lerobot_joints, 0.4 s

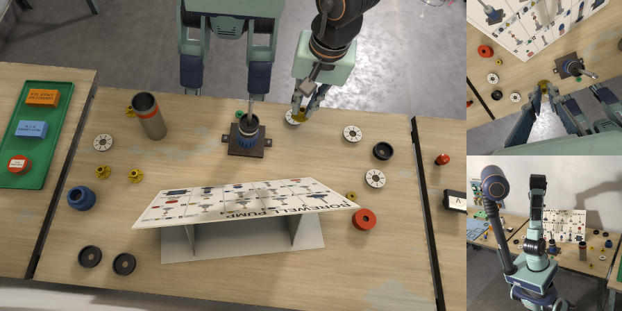R joints -2 24 32 111 -17 49 50, 420 216 216, 0 0 -100, -12 -99 0, 16. Torso joints 367. Base. Camera 799 93 784, -40 -3 -92, -10 99 1
{"j1.pos": -2.4, "j2.pos": 24.3, "j3.pos": 32.3, "j4.pos": 110.8, "j5.pos": -16.7, "j6.pos": 49.4, "j7.pos": 50.4, "grip.pos": 12, "t1.pos": 366.9, "forward.pos": 0.0, "left.pos": 0.0, "turn_left.pos": 0.0}

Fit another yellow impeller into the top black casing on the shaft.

{"j1.pos": 11.1, "j2.pos": 13.7, "j3.pos": 33.7, "j4.pos": 115.7, "j5.pos": -9.5, "j6.pos": 53.6, "j7.pos": 29.4, "grip.pos": 9, "t1.pos": 366.8, "forward.pos": -0.1, "left.pos": 0.1, "turn_left.pos": 0.0}
